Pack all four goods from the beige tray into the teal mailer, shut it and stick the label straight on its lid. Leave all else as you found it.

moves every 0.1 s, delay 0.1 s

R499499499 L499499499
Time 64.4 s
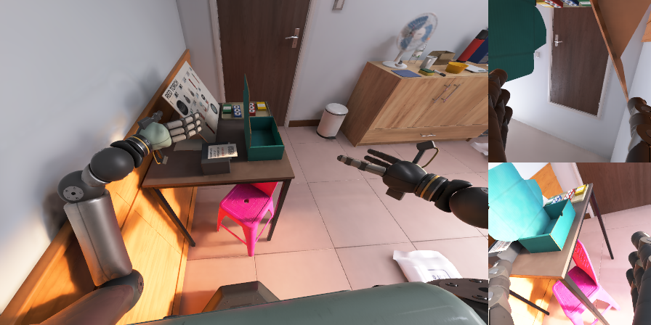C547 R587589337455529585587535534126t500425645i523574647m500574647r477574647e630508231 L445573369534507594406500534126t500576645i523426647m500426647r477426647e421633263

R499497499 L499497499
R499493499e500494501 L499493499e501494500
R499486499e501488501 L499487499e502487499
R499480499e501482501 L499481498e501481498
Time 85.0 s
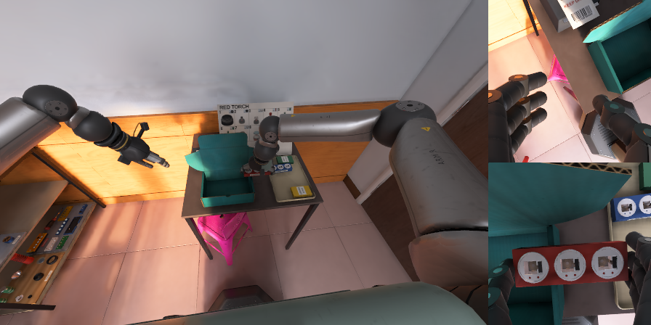C547 R509643372496591541599500510119t500431646i523568647m500568647r477568647e577552326 L419613359525591533590490458050t500535645i523467647m500467647r477467647e366560273

R450500494e452501508
R452500495501499500500
R453500495
R461501495501500500500
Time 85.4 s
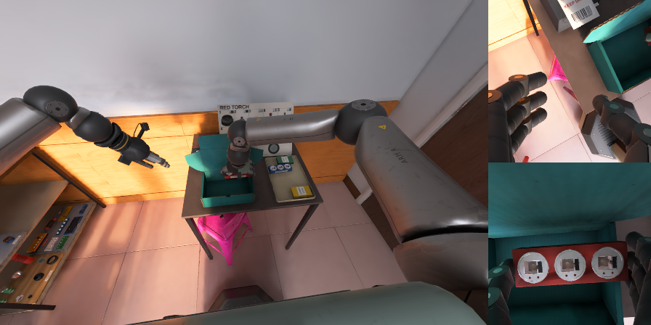C547 R488644370495590543599500511119t500431646i523568647m500568647r477568647e557553328 L419614359525591533590490458050t500535645i523467647m500467647r477467647e366561273

R477500496
hold
R502499499
Rt500508502i500494502m500493502r500498501
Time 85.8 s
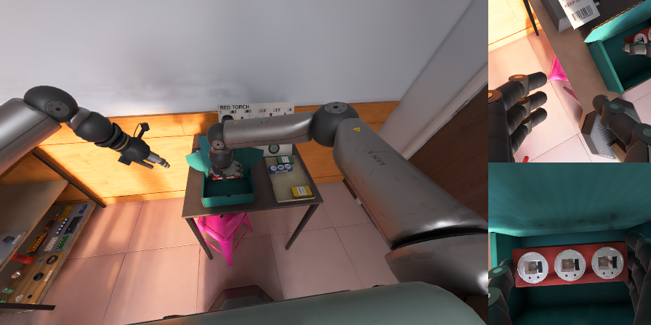C547 R480644369496590543599500511119t500431646i523568647m500568647r477568647e552554328 L419614359525591533590490458050t500535645i523467647m500467647r477467647e366561273

hold
hold
R500510497
R501521496500499501500
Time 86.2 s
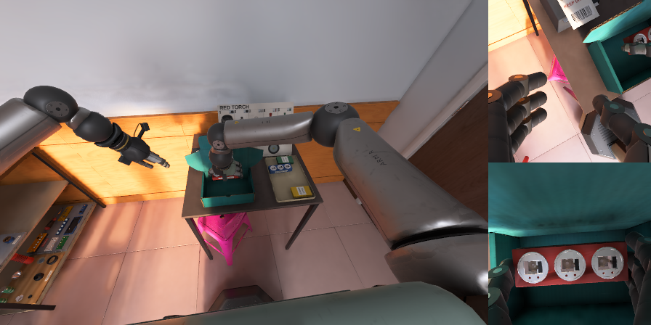C547 R479645369495590543599500511119t500431646i523568647m500568647r477569647e551555328 L419614359525591533590490458050t500535645i523467647m500467647r477467647e366561273

R501529497
R502532499
R501532498
R501529498
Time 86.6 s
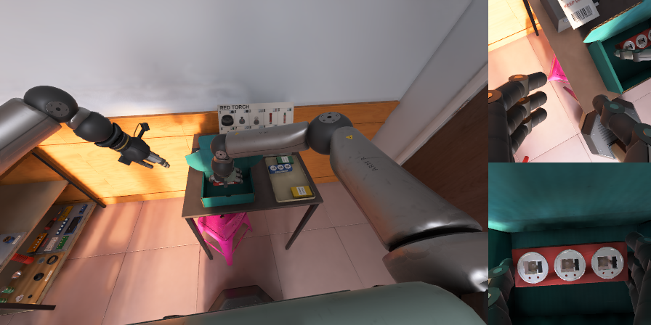C547 R479658368495590543599501511119t500431646i523568647m500568647r477569647e550563327 L419614359525591533590490458050t500535645i523467647m500467647r477467647e366561273

R501521498
R501514499
R501507499
hold
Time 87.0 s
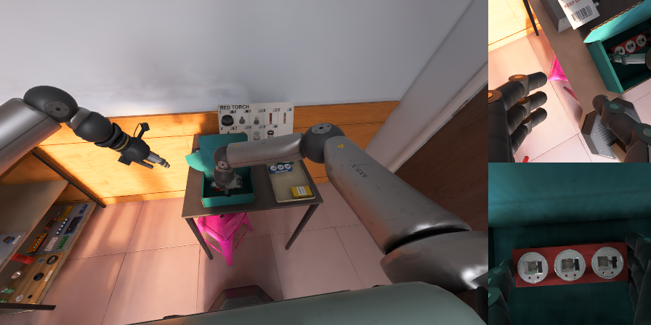C547 R479666368494590543599500512119t500431646i523568647m500568647r477569647e549567327 L419614359525591533590490458050t500535645i523467647m500467647r477467647e366561273

Rt500509502i500493502m500492502r500497500 L501499499
hold
Rt500507501i500494501m500494501r500498500
R501500499t500502501i500498501m500498501r500499501
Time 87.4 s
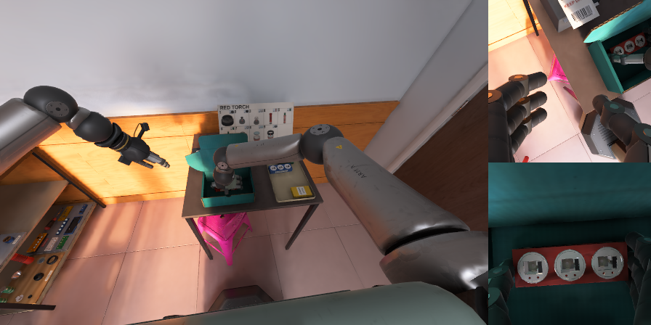C547 R479667369495590543599500512119t500431646i523568648m500568647r477569646e549567327 L419614359525591533590490458050t500535645i523467647m500467647r477467647e366561273

Rt500499500i500501500m500501500r500501501
hold
Ri500501500m500501500r500501500
R502499499t500500501i500501500r500501500
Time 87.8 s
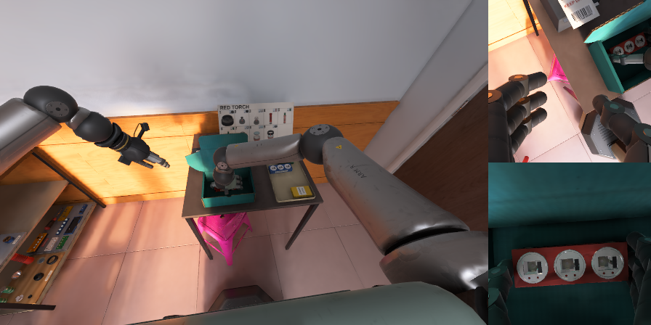C547 R479667369495590543599500512123t500429646i523569647m500570647r477571647e549567327 L419614359525591533590490458050t500535645i523467647m500467647r477467647e366561273

R502496499t500498500i500503500m500502500r500503500
R501485499t500497500
R501472500t500498500i500501500
R501459500t500498500i500501500m500501500
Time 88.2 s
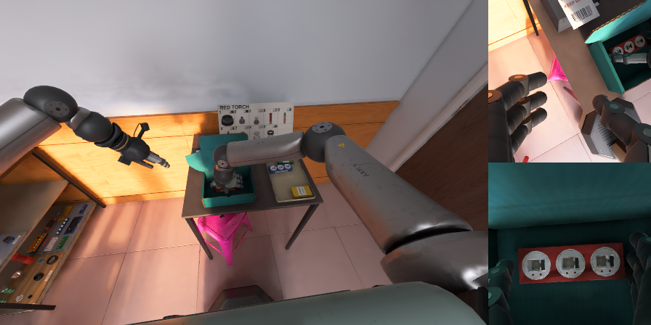C547 R479661368494590543599501512126t500427646i523572647m500572647r477574647e550564327 L419614359525591533590490458050t500535645i523467647m500467647r477467647e366561273

R503452499t500498500m500501500
R512453500m500501500
R524462500498500500500i500501500m500501500
R538476501
